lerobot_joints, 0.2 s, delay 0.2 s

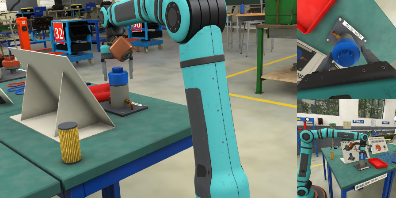R joints 17 7 89 0 83 -158, 705 -197 130, 0 0 -100, -63 -77 0, 86. Base. Camera -379 616 423, 72 -64 -28, -67 -74 -6
{"j1.pos": 17.0, "j2.pos": 7.3, "j3.pos": 89.2, "j4.pos": -0.1, "j5.pos": 83.4, "j6.pos": -157.7, "grip.pos": 78, "forward.pos": 0.0, "left.pos": 0.0, "turn_left.pos": 0.0}

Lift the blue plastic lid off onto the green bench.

{"j1.pos": 17.0, "j2.pos": 7.3, "j3.pos": 89.2, "j4.pos": 0.0, "j5.pos": 83.3, "j6.pos": -109.4, "grip.pos": 78, "forward.pos": 0.0, "left.pos": -0.1, "turn_left.pos": 0.0}
